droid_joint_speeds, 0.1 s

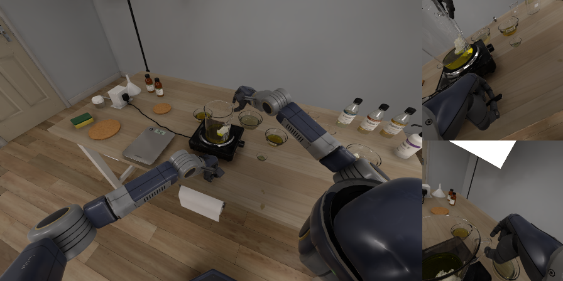R joints 67 64 -73 87 44 -43 38, 643 -366 205, 46 19 -87, 87 -28 40, 14, tips 15 26 124, 15 68 125, 6 43 74, -10 41 66, -22 39 59. L joints -2 57 -81 71 45 -49 34, 460 -188 19, -12 -14 -98, -71 70 -1, 1, tips 18 -34 107, 19 -55 109, 6 -45 67, -9 -41 60, -21 -40 54. Torso joints 670. Camera 109 -33 632, 64 -26 -72, -38 -92 0

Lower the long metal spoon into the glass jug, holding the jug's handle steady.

[-0.01, 0.00, 0.00, -0.02, 0.00, 0.01, 0.00, 0.90, 0.000, 0.011, 0.000, -0.001, -0.011, 0.000, 0.000, 0.000, 0.000, 0.000, 0.000, 0.000, 0.000, 0.000, 0.000, 0.21, -0.01, 0.29, -0.06, 0.89, 0.03, -0.56, 1.00, 0.000, 0.000, 0.000, 0.000, 0.000, 0.000, 0.000, 0.000, 0.000, 0.000, 0.000, 0.000, 0.000, 0.000, 0.000, 0.001]
